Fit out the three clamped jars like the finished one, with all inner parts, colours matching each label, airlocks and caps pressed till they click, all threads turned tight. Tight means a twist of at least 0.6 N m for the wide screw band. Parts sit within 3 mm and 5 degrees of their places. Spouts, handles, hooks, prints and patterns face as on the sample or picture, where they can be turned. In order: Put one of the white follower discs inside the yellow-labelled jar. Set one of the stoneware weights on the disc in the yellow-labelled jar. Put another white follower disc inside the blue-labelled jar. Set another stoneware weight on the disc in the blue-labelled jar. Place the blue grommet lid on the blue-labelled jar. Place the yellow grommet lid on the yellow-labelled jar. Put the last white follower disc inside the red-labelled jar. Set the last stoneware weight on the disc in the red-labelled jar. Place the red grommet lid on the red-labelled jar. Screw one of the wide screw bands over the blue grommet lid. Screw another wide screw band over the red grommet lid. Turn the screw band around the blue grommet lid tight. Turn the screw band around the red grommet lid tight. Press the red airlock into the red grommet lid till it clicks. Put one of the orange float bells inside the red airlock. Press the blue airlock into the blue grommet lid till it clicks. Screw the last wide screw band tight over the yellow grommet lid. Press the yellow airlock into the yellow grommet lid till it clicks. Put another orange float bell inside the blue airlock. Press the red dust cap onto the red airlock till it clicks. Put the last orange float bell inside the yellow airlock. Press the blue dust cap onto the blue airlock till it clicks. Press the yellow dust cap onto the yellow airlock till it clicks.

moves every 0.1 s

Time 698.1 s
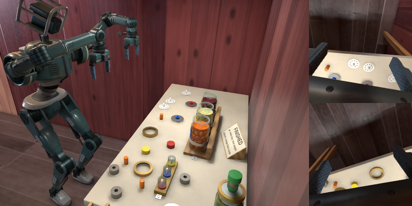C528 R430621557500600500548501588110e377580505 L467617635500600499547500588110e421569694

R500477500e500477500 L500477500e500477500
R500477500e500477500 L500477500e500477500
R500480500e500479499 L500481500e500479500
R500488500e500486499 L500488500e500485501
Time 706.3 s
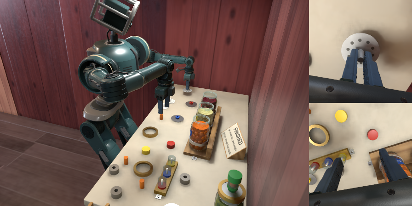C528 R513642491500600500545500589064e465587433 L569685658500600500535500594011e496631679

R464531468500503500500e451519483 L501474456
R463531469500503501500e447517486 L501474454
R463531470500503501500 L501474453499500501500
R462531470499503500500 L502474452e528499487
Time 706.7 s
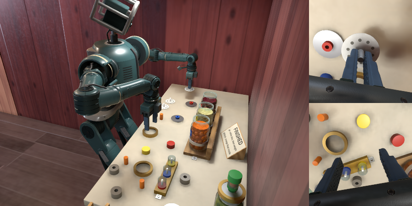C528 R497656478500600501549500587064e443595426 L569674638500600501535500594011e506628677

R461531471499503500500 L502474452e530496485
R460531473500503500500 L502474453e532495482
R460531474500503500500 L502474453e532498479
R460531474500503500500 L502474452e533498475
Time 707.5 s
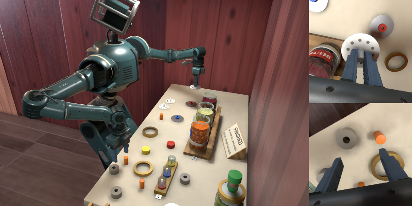C528 R464682455501600500556500583064e395603437 L572652598500600500535500594011e534624657

R479521489500502501500 L502480450e529479466
R490517494500502500500 L502485448499499500500e526479464
R497510498 L502491447e523478463
L502496447e520477462
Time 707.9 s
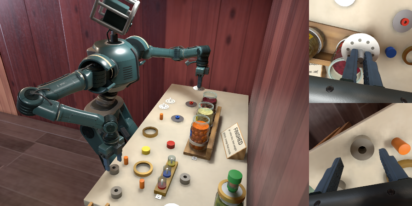C528 R458689452500600500558500582064e391602440 L573646575499600500534500594011e546615642

R500500500 L502498447e517475461
L502499447e514478458
L502499447e511486452
L502499447
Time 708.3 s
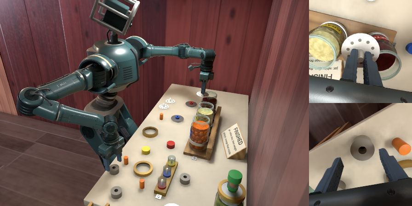C528 R458689452500600500558500582064e391602440 L574645553499600500534500594011e552606623

L502499450
L502500457500500499500
L502500469
L501499479
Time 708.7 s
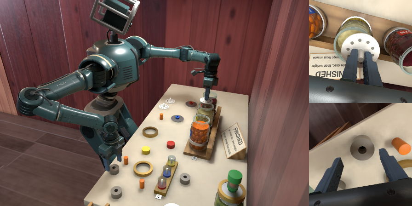C528 R458689452500600500558500582064e391602440 L575645534499600501534500594011e553605605

L501499490
L500500496
hold
hold
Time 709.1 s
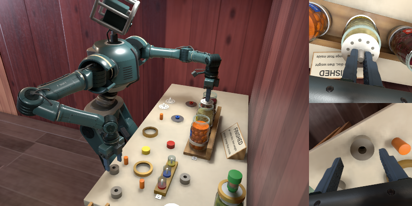C528 R458689452500600500558500582064e391602440 L575645532500600500534500594011e553605602

R500506503 L499507501
R500513506 L499514502499500500500
R500516505 L499517501
R500514502 L500515500
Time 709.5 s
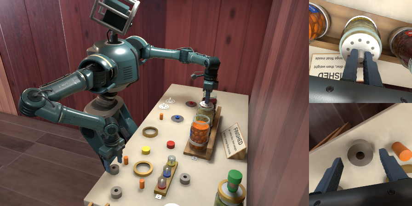C528 R458693454500600500558500582064e394602438 L575649532500600499534501594011e553607603

R499511500 L500515500
R500508499 L500514500
R500504500 L499515501
L500514501
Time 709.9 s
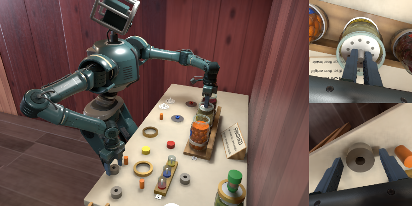C528 R458697454500600500558500582064e396603436 L575656532500600499534501594011e553611604

L500511500
L500507500
L500504500
hold
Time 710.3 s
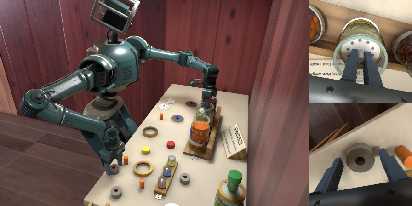C528 R458697454500600500558500582064e396602436 L575659532500600499534501594011e552612604

hold
R500500500500500500478 L500501500500500500520
L500501500500499500500
hold
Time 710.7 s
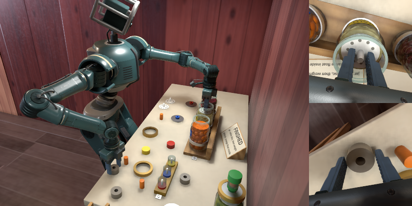C528 R458697454500600500558500582047e396602436 L575659532500600500533500594025e552612604

L500499500
L500492500
R500499500 L500484500500501500500
R500492500 L500479502e502486500
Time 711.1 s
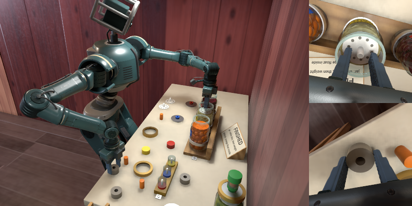C528 R458697454500600500558500582045e396602436 L575655532500600499534501594031e553611604

R501483501 L498479506
R504476503 L494484517
R510472506 L489491528
R522472514 L484497539
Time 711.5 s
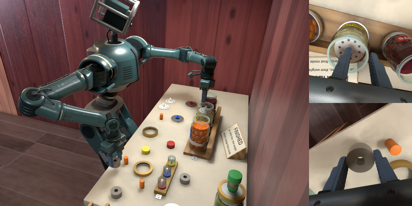C528 R461686456500600500558500582045e393602438 L571649541500600499534501594031e553608611

R533474522 L481502546
R540478526 L481509549
R543481528 L481515549
R545483529 L481519548
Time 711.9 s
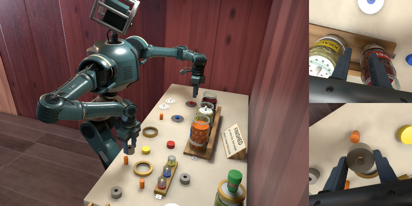C528 R478677467500600500558500582045e413603429 L563653561501600499534500594031e550611632

R546483529 L481521548
R546483529 L481522547
R546483530 L481522547
R544483529e565492506 L482522546
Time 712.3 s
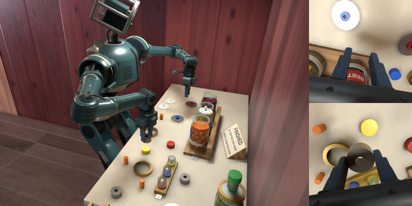C528 R497670480500600500558500582045e443602426 L555663581501600499534500594031e540614652

R545483529e562489511 L482523546
R545483529e557489515 L481523546500500501500
R545483529 L481522546e463489537
R545482529 L482521546
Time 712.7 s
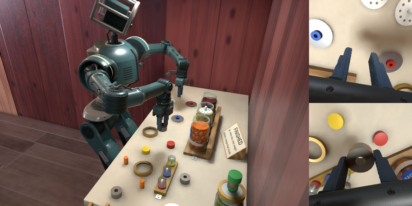C528 R516662493500600500558500581045e468597432 L547672601500600500534500594031e524611670

R545482529 L482521545
R544484529 L481523545
R545483529 L482522545
R545483528 L484520542
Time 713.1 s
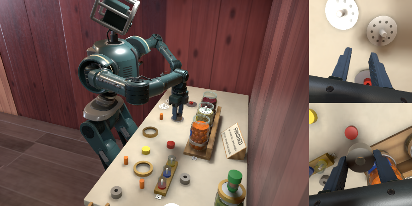C528 R535655505500600500558500582045e487594445 L539682620500600500534500594031e507603682

R545483529 L486517537
R545483529 L490513527
R546484529 L493510518
R546487529 L496506509
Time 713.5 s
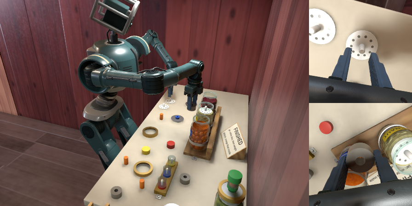C528 R554648518500600500558500582045e501592462 L534687630500600500534500594031e497596685

R546491529
R543495526
R538499523
R529502517
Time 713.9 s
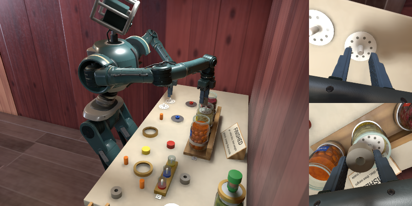C528 R571647530500600500558500582045e510592483 L534688631500600500534500594031e497596685

R520504511
R511503505
R504501501500500500500
hold
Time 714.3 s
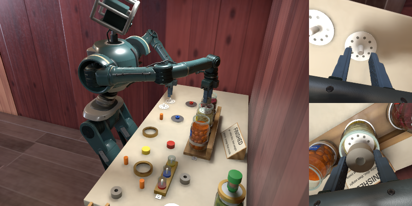C528 R575647532500600500558501582045e512593491 L534688630500600500534500594031e497596685

hold
R500507499501500499500 L503507500
R499515498 L504513500
R499518498 L503517500
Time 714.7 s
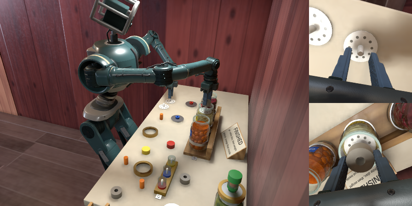C528 R575652532500600501558499582045e512595490 L535691630500600500534500594031e499597684

R500517500 L501516500
R500515500 L500512500
R500515500 L500508500
R500511500
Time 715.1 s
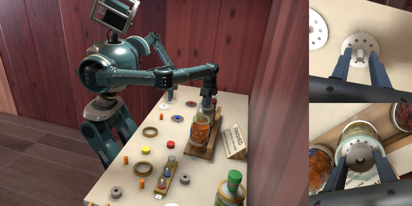C528 R575658532500600501558499582045e512598489 L536696630500600500534500594031e501600684

R500508500
hold
hold
hold
R500500500500500500503 L500500500500499500478
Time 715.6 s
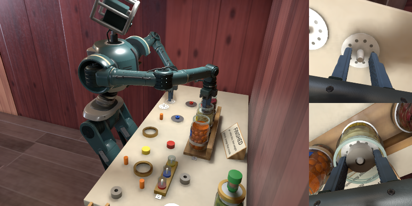C528 R575660532500600501558499582045e512600489 L536696630500600500534500594031e501600684

hold
hold
R500499500
R500492500
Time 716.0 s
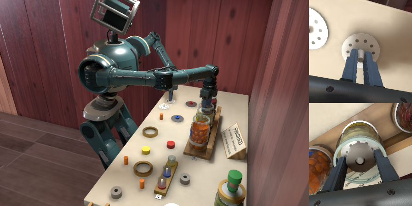C528 R575659532500600501558499582048e512600489 L536696630500600500534500594012e501600684

R500484500 L500499500
R498479498 L500493500
R495479495 L500485498500501500500
R486485487500501500500 L501480491
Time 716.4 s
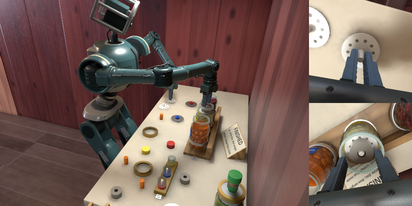C528 R574652531501600501558499582048e512595488 L536693630500600500534500594012e500599684

R477492478500502500500 L503479481
R470496469500503500500 L506477469
R464498465 L508476460
R460500462500502500500 L508476454
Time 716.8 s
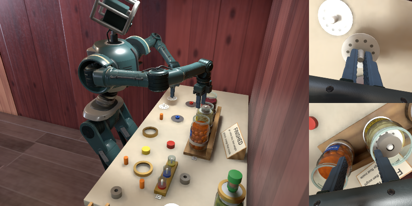C528 R562649519501600500560499580048e505593469 L538683618500600500534500594012e506603682

R460500461500503501500e469494453 L508477452
R460501461500503501500 L508477452
R461502462500502501500 L509477452e543515466
R461505462500502501500 L509477452
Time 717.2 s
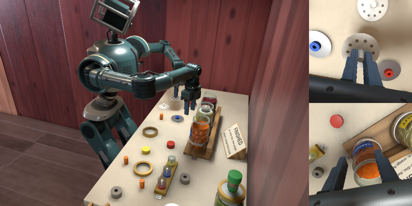C528 R545650502501600501563499577048e491591449 L542673598500600500534500594012e524611671

R461508461499503501500 L509476452
R461513462 L509476452
R462517463500502500500 L509477452
R463519464500503500500 L509477452
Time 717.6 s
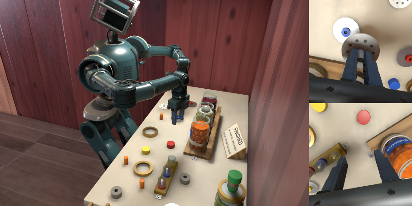C528 R529655486501600500566499575048e473594435 L546662577500600500534500594012e540615652

R462520464500503501500 L509476452e526495449
R463520464500502501500 L509476452e522491449
R463520464500502501500 L509477451e518489449
R463519464500503500500 L509478451500500500500
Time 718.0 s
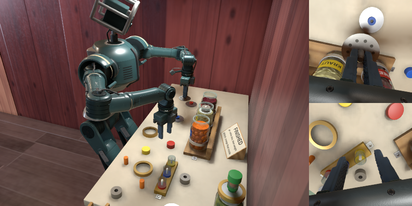C528 R514663470500600500569499573048e452599427 L550652556500600500534500594012e550612631

R463520464 L509480451e510483449
R463520464499502500500 L509485449e506479450
R464519464499503501500 L510490448e502484449
R463519464500503501500 L510495447e498491448
